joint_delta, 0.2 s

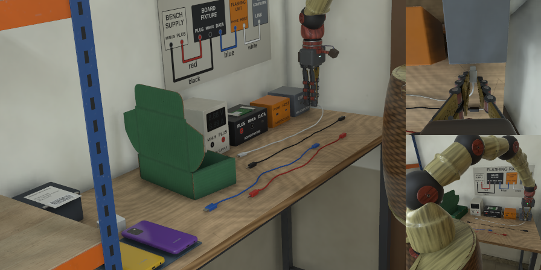R joints 11 59 20 56 1 44 -35, 765 -136 59, 1 1 -100, 40 -92 -1, 16. Torso joints 375. Camera -880 1121 617, 85 -43 -31, -47 -88 -7

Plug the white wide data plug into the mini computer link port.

R498508495491500506502484
